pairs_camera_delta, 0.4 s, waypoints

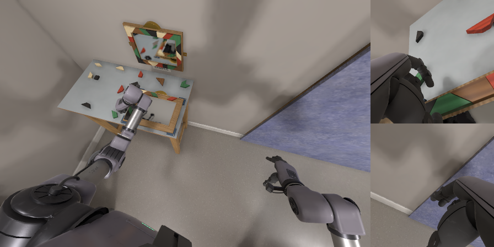R 376 216 579, 0 39 92, 42 -83 35, 96, tips 15 -12 123, 26 105 124, 5 106 125, -16 106 122, -40 102 103. L -362 -92 818, 0 40 92, 100 8 -3, 26, tips 16 -18 109, 23 -74 110, 5 -43 74, -11 -40 66, -27 -37 59. Base. Head 25 67. Camera 757, 0 -39 -92

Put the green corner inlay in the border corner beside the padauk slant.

L: position x=+0 y=+0 z=+1 rotation rx=+0.3 ry=-0.5 rz=+0.2 grip=-1 thumb thumb_x=+0 thumb_y=+0 thumb_z=+0 index index_x=+0 index_y=+1 index_z=+0 middle middle_x=+0 middle_y=+0 middle_z=-1 ring ring_x=+0 ring_y=-1 ring_z=-1 little little_x=+0 little_y=+0 little_z=-1 | base forward=+0 left=+1 turn_left=-0.3 | head pan=-0.1 tilt=+0.0
